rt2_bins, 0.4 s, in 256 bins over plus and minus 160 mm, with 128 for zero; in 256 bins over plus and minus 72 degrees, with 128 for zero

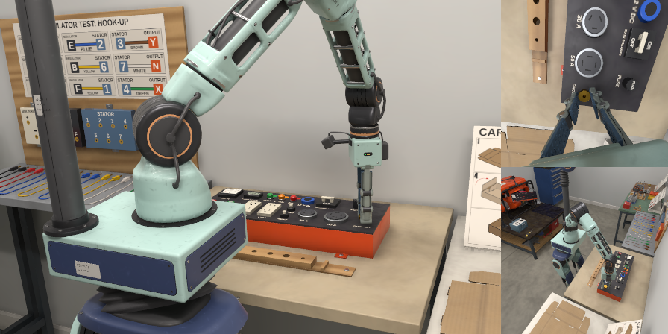R 456 -231 91, 0 0 -100, 92 39 0, 26. Base. Camera -700 -516 560, 86 43 -28, 43 -90 -6

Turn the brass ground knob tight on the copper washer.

0 128 129 128 128 128 53 223 128 128 128
